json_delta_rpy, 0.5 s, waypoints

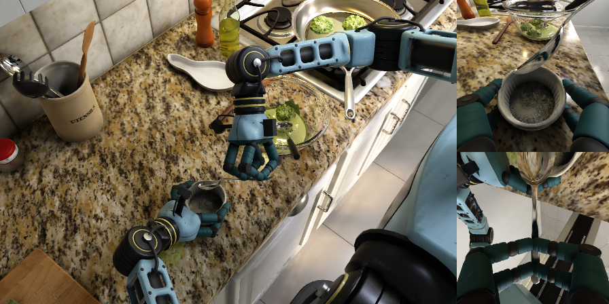R 344 70 153, -55 54 -64, -11 -80 -58, 0, tips 19 -5 108, 19 5 108, -19 6 107, -19 -5 108. L 435 114 29, 11 -84 -53, -99 -12 -1, 81, tips 19 47 130, 19 -50 131, -19 -48 131, -19 45 131. Camera 119 394 825, 38 -43 -82, -75 -66 0

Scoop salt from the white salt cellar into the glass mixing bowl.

{"right": {"position": {"x": 0.0, "y": 0.0, "z": 0.1}, "thumb": {"thumb_x": 0.0, "thumb_y": 8.0, "thumb_z": -6.3}, "index": {"index_x": 0.0, "index_y": -10.5, "index_z": -8.8}, "middle": {"middle_x": 0.0, "middle_y": -8.5, "middle_z": -6.3}, "ring": {"ring_x": 0.0, "ring_y": 8.7, "ring_z": -8.0}}, "left": {"position": {"x": -0.1, "y": -0.2, "z": 0.2}, "rotation": {"roll": -0.1, "pitch": 0.0, "yaw": 0.0}, "grip": 0.59, "thumb": {"thumb_x": 0.1, "thumb_y": -20.9, "thumb_z": -1.0}, "index": {"index_x": -1.0, "index_y": 31.0, "index_z": -2.9}, "middle": {"middle_x": -1.0, "middle_y": 28.9, "middle_z": -3.0}, "ring": {"ring_x": -1.0, "ring_y": -28.0, "ring_z": -3.0}}}
